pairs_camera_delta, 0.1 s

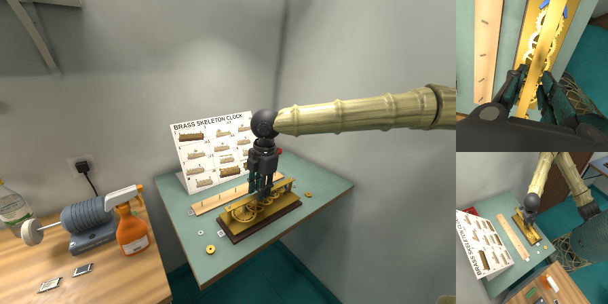R 105 128 597, 0 89 46, 53 39 -75, 31. Base. Camera 1350, 0 -89 -46

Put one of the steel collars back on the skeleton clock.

position x=+2 y=-16 z=-6 rotation rx=+0.0 ry=-1.8 rz=-0.9 | base forward=+0 left=+0 turn_left=+0.0
